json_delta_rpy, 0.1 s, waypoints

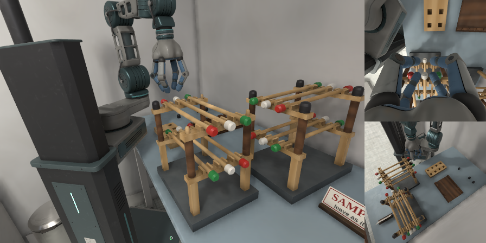R 75 -267 303, -1 0 -100, -11 -99 0, 39, tips 0 -29 157, 29 0 158, 0 29 157, -29 0 157. Base. Camera -566 -477 431, 89 25 -37, 23 -97 -10

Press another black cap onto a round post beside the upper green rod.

{"arm": {"position": {"x": 52.1, "y": -0.9, "z": -19.1}, "rotation": {"roll": -0.1, "pitch": -0.5, "yaw": 0.6}, "grip": 0.25, "thumb": {"thumb_x": 0.0, "thumb_y": 0.1, "thumb_z": 0.0}, "index": {"index_x": -0.6, "index_y": 0.0, "index_z": -0.1}, "middle": {"middle_x": 0.0, "middle_y": 0.0, "middle_z": -0.8}, "ring": {"ring_x": -0.4, "ring_y": 0.0, "ring_z": 0.0}}, "base": {"forward": 0.1, "left": 0.0, "turn_left": 0.0}}
